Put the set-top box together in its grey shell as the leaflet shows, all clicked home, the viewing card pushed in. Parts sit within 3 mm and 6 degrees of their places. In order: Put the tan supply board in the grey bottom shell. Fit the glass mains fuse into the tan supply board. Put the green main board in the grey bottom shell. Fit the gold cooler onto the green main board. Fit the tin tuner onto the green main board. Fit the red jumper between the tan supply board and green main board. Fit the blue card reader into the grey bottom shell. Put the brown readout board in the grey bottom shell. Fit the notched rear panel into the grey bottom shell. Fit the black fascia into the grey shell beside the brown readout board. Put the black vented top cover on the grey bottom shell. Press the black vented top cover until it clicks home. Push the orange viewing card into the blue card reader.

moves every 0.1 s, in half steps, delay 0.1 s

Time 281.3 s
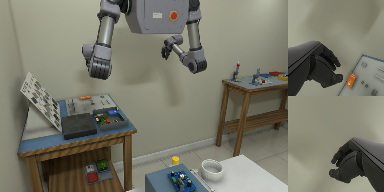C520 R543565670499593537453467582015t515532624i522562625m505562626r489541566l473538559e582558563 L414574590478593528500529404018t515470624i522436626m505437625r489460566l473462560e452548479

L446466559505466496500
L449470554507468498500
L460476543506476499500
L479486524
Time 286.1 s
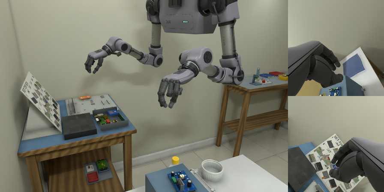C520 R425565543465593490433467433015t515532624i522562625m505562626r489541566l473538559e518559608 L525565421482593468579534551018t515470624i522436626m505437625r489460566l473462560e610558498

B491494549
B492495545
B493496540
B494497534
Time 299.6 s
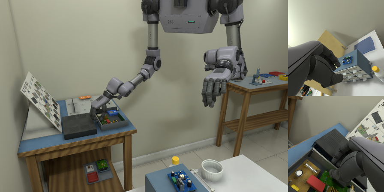C520 R436629517491600496416491446015t515532624i522562625m505562625r489540566l473538559e515561587 L561565423490593464564533570018t515470624i522436626m505437625r489460566l473462560e623558519

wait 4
R500494500
R500488500
R500476500
R500464500
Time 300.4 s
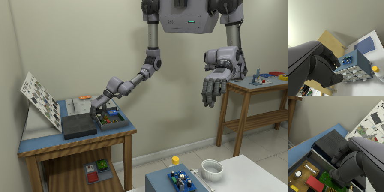C520 R436628517491600496416491446015t515532624i522562625m505562625r489540566l473538560e515561587 L561565423490593464564533570018t515470624i522436626m505437625r489460566l473462560e623558519

R500454500
R494456508499502502500
R471468536494502508500
R447480568488504516500
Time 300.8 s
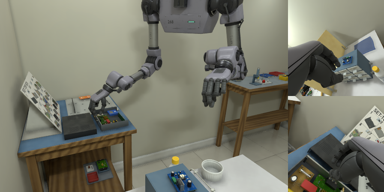C520 R435619518490599496416489447015t515532624i522562625m505562625r489540566l473538560e517561589 L561565423490593464564533570018t515470624i522436626m505437625r489460566l473462560e623558519

R432486587487504520500
R432488587489506522500t500498500i500502500m500502500
R433490582493506520500
R433492582497506518500i500502500
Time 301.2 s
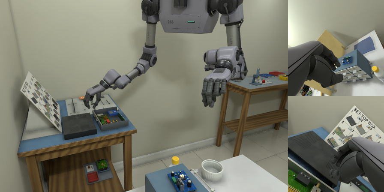C520 R421616535476596488417474451017t515531624i522563625m505563625r489540566l473538560e509558607 L561565423490593464564533570018t515470624i522436626m505437625r489460566l473462560e623558519

R430494583499506514500
R429494582502506511500
R430498580504508505500
R429500582507508500500
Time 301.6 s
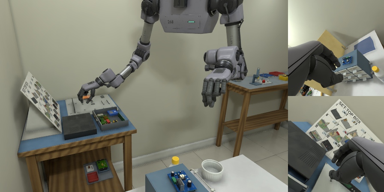C520 R407614552467594490418466454019t515530624i522564625m505564625r489540566l473538560e497551621 L561565423490593464564533570018t515470624i522436626m505437625r489460566l473462560e623558519

R429504582506506495500
R426504582507506490500
R427506580506506485500
R430508577504506481500
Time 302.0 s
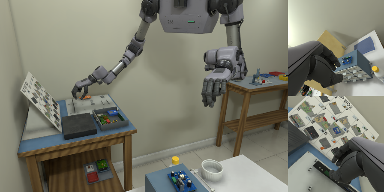C520 R392615569472596495414472457019t515530624i522564625m505564625r489540566l473538560e485543628 L561565423490593464564533570018t515470624i522436626m505437625r489460566l473462560e623558519

R431510576501506478500
R436512569501506478500
R441512566501504478500
R450510553500504480500
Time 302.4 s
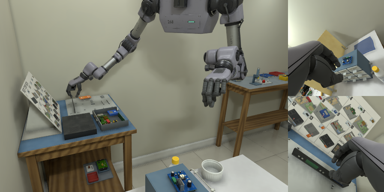C520 R379618584487599497409486460019t515530624i522564625m505564625r489540566l473538560e473537629 L561565423490593464564533570018t515470624i522436626m505437625r489460566l473462560e623558519

R473506530
hold
R502502501
hold
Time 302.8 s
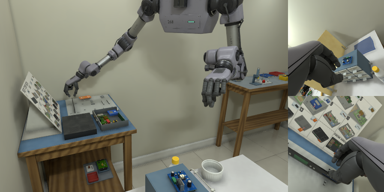C520 R374619590493600497408493461019t515530624i522564625m505564625r489540566l473538560e467534627 L561565423491593464564533570018t515470624i522436626m505437625r489460566l473462560e623558519

R500504497
R503520492
R507538488
R506548489
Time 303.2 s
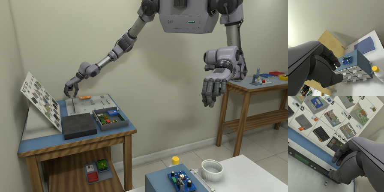C520 R374621589493600497408492461019t515530624i522564625m505564625r489540566l473538560e467536625 L561565423490593464564533570018t515470624i522436626m505437625r489460566l473462560e623558519

R502542494t500502500i500499500m500498500
R501532498501500498500t500505500i500496500m500496500
R500520500m500496500
Rt500504500i500496500m500495500
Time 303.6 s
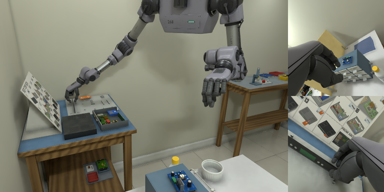C520 R375629588494600497408493461014t515533624i522562625m505561625r489540566l473538560e468541617 L561565423491593464564533570018t515470624i522436626m505437625r489460566l473462560e623558519

R500502500t500504500i500496500m500495500
Ri500496500m500495500
Rt500504500i500495500m500495500
Rt500504500i500495500m500495500
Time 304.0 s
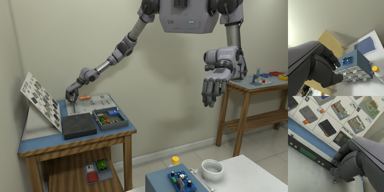C520 R375630588494600497408493461005t515537624i521557625m505556625r489540566l473538560e467541616 L561565423490593464564533570018t515470624i522436626m505437625r489460566l473462560e623558519

Rt500504500i500495500m500495500
Rt501502499i500499499m500499499
Rt502510496i500497498m500496497r500500499l500500499
Rt502518493i499493497m500493495r500500497l500500497
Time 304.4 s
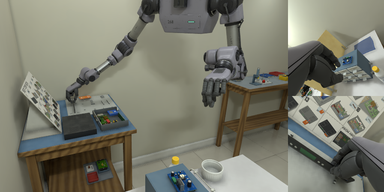C520 R375630588494600497408493461002t515537625i521554625m505554626r489540566l473538560e467541616 L561565423490593464564533570018t515470624i522436626m505437625r489460566l473462560e623558519

Rt502521491i499490496m500490495
Rr500500497
Rt502519492r500500497l500500498
R500498500l500500498
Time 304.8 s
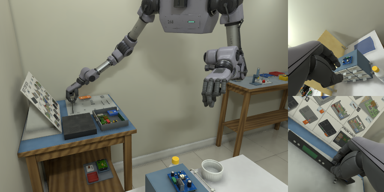C520 R375630588494600497408493461000t515540624i521554625m505553625r489540563l473538557e467541616 L561565423490593464564533570018t515470624i522436626m505437625r489460566l473462560e623558519

R500492500r500500497l500500498
R499482502r500501497l500500498
R499466502
R499452502r500501497l500501498
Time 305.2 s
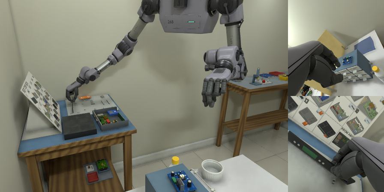C520 R375627588494600497408493461000t515540624i521554625m505553625r488541559l473538554e468541618 L561565423490593464564533570018t515470624i522436626m505437625r489460566l473462560e623558519

R499446502
R500452500
R501470498r500501499l500501498
hold
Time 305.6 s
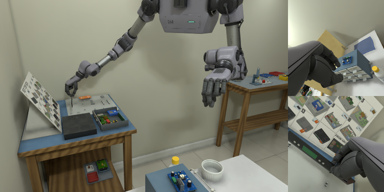C520 R375617588494600497408493461000t515540624i521554625m505553625r488541556l473539553e467535626 L561565423490593464564533570018t515470624i522436626m505437625r489460566l473462560e623558519

hold
R500500500
R500498500 L500498500
R500488500e500488500 L500490500e500490500
R500474500e500472500 L500474500e500472500
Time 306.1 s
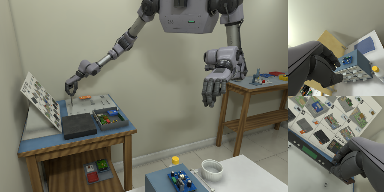C520 R375617588494600497408493461000t515540624i521554625m505553625r488542556l472539551e467534628 L561565423490593464564533570018t515470624i522436626m505437625r489460566l473462560e623558519

R497458500e499458502 L500458500e500460500
R500448500e498450509 L500446500e499458494
R500448500e498450509 L500448500e498458496
R500454500e500454503 L500456500e498458499
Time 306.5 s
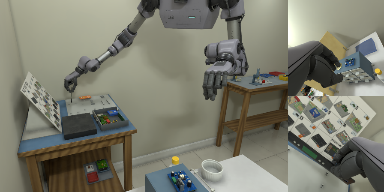C520 R375609588494600497408493461000t515540624i521554625m505553625r488542556l472539551e467526629 L561557423490593464564534570018t515470624i522436626m505437625r489460566l473462560e623551519

R500458500e500458500 L500460500e499458502
R500460500e501458498 L500460500e500456500
R500464500e502462494 L500464500e499456504
R500478500e503474490 L500478500e500464507
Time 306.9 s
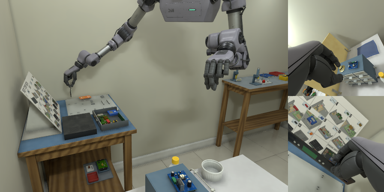C520 R375599588494600497408493461000t515540624i521554625m505553625r488542556l472539551e467517629 L561548423490593464564533570018t515470624i522436626m505437625r489460566l473462560e623543519

hold
L500500500
hold
hold
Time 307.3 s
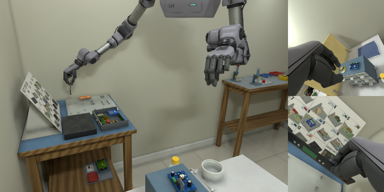C520 R375597588494600497408493461000t515540624i521554625m505553625r488542556l472539551e467514627 L561546423491593464564533570018t515470624i522436626m505437625r489460566l473462560e623538520

hold
R540502483
R581506466500498500500
R605510456
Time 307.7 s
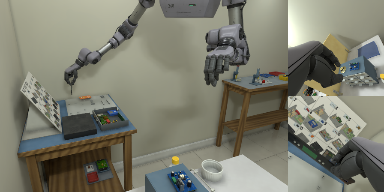C520 R379597586494600497408493461000t515540624i521554625m505553625r488542556l472539551e468514629 L560545423490593464564533570018t515470624i522436626m505437625r489460566l473462560e623538519

R604510455498498499500
R599510454498498499500
R601514456
R600516457500496500500
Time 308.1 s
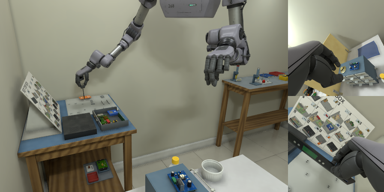C520 R401599576494600497409493460000t515540624i521554625m505553625r488542556l472539551e481517635 L561545423491593464564533570018t515470624i522436626m505437625r489460566l473462560e623538519

R597518458
R601522456500498497500
R598522456500498497500
R597524458
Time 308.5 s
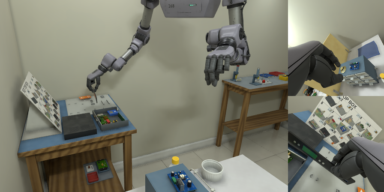C520 R421603567494600497409494458000t515540624i521554625m505553625r488542556l472539551e497524633 L561545423491593464564533570018t515470624i522436626m505437625r489460566l473462560e623538519

R597530458
R597532458498498499500
R594532458
R596534459501498498500
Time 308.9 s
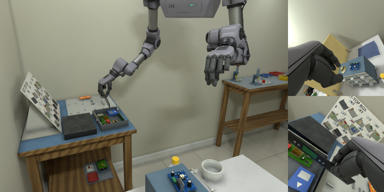C520 R441609558495600497410494457000t515540624i521554625m505553625r488542556l472539551e516530625 L561545423491593464564533570018t515470624i522436626m505437625r489460566l473462560e623538519

R594538458501496498500
R580542463
R560544473
R534530485
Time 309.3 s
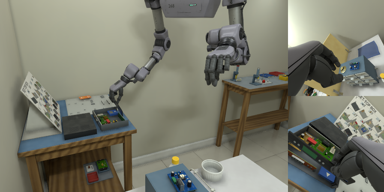C520 R459617550495600498410495456000t515540624i521554625m505553625r488542556l472539551e532532614 L561545423491593464564533570018t515470624i522436626m505437625r489460566l473462560e623538519

hold
hold
Ri499489495r500501500l500501500
hold
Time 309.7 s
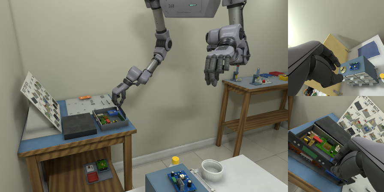C520 R462620549495600498410495456000t515540624i521554625m505553625r488542556l472539551e534533612 L561545423490593464564533570018t515470624i522436626m505437625r489460566l473462560e623538519

hold
hold
R500500503
hold
hold
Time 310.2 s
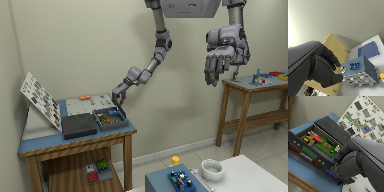C520 R462620549495600498410495456000t515540624i521554625m505553625r488543556l472540551e534533612 L561545423490593464564533570018t515470624i522436626m505437625r489460566l473462560e623538519

hold
hold
R503498500502492504500
R504500498506486509500
R506504499
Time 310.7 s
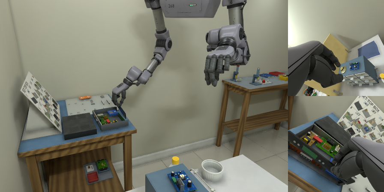C520 R462620549494600498411494454000t515540624i521554625m505553625r488543556l472540551e534533612 L561545423490593464564533570018t515470624i522436626m505437625r489460566l473462560e623538519

R502508497
R501508496
R502506494
R502506497496500499500
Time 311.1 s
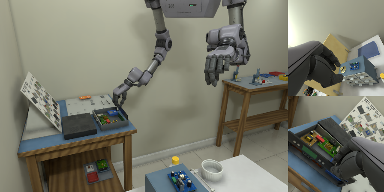C520 R462621549491600500414492450000t515540624i521554625m505553625r488543556l472540551e534533612 L561545423490593464564533570018t515470624i522436626m505437625r489460566l473462560e623538519

R500508500494500498500t501518493
R499510502
R500512500497500498500
R500512500497500498500
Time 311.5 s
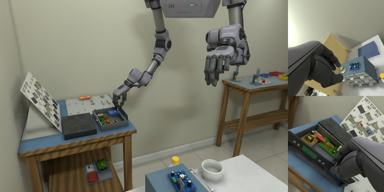C520 R462622549492600497414492450000t514540624i521554625m505553625r488543556l472540551e533533612 L561545423490593464564533570018t515470624i522436626m505437625r489460566l473462560e623538519

R499512502
R500510500
R502512501
R502512501
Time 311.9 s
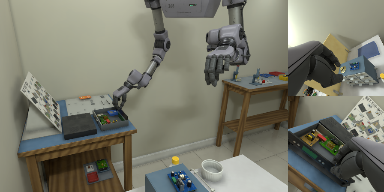C520 R462625549493600496414492450000t514540624i521554625m505553625r488543556l472540551e532533612 L561545423490593464564533570018t515470624i522436626m505437625r489460566l473462560e623538519

R502512501
R500512500
R502512501
R502512501
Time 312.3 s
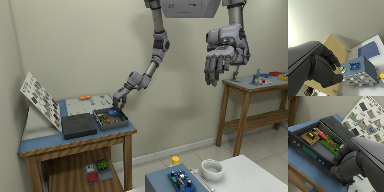C520 R462627549493600496414492450000t514540624i521554625m505553625r488543556l472540551e530534611 L561545423490593464564533570018t515470624i522436626m505437625r489460566l473462560e623538519

R502512501
R502512501
R502510501
hold
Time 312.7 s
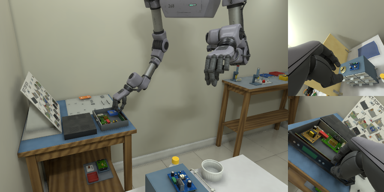C520 R462630549493600496414492450000t514540624i521554625m505553625r488543556l472540551e528535611 L561545423490593464564533570018t515470624i522436626m505437625r489460566l473462560e623538519

R502504501
hold
hold
R500502500t502514495i499492497m500493497 L493536522505496514500t500501500i500499500m500498500
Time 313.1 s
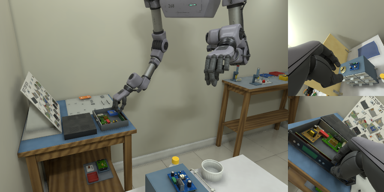C520 R462630549493600496414492450000t514540624i521554625m505553625r488543556l472540551e528535611 L561545423490593464564533570018t515470624i522436626m505437625r489460566l473462560e623538519

R500500500t501505499i500497499m500498499 L485574544509492524500t500505500i500495500m500495500
Rt500499500i500501500m500501500 L481596556511490528500t500508500i501492500m500491500
L477590550508490526500t500508500
Ri500501500m500501500 L477592550510490523500
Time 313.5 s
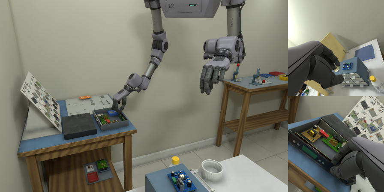C520 R462630549493600496414492450000t515539624i521555625m505554625r488543556l472540551e528535611 L558557430480593468556538574026t515474624i522432626m505433625r489460566l473462560e621537532

Rt500499500i500501500m500501500 L476594552510490520500i500498500
Rt500497500i500504500m500503500 L477594550511490518500
Rt500494500i501507500m500507500r500499503l500499502 L477594548514490518500
R500496500i501509501m500506500r500498506l500499504 L476596545520492520500
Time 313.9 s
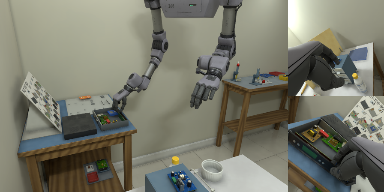C520 R462630549493600496414492450004t514537624i521555625m505555625r488543556l472540551e528535611 L552576441468591473544540580036t515478624i523428626m505428625r489460566l473462560e614535545

R498488499i501509501r500497507l500499504 L476592542522492521500
R498476499i500504501r500498506l500499505 L480588537525494524500
R500464500t501500500i500499500r500499504l500499504 L481584536526496525500
R500456500i500497500r500500503l500499504 L483576530528498523500
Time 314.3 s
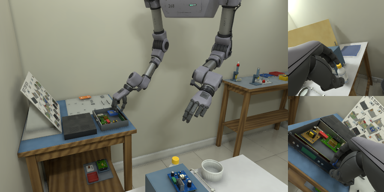C520 R462628549493600496414492450016t514532624i522565625m505561625r489540563l473539555e529534611 L547596450456588484534533588036t515479624i523428626m505428625r489460566l473462560e611535547

R501458498 L485568526528498523500
R498472499 L485566526530500523500
L485564524530502523500
R500498500 L486560522529502522500
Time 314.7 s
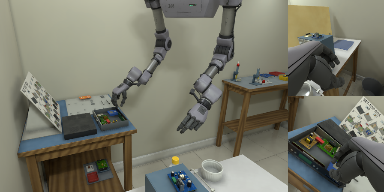C520 R462620549493600496414492450015t515532624i522562625m505561625r489540566l473538559e534532613 L543611457441581501528519594036t515479624i523428626m505428625r489460566l473462560e612537541

L487554520527500520500
L493536512519500514500
hold
hold
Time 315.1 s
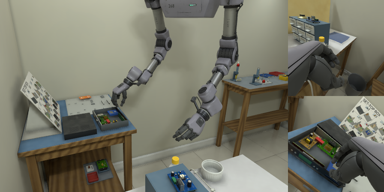C520 R462620549493600496414492450015t515532624i522562625m505561625r489540566l473538559e534532613 L540621461431571514527506596036t515479624i523428626m505428625r489460566l473462560e614539532

hold
hold
B503500494
L499500502 B509499484
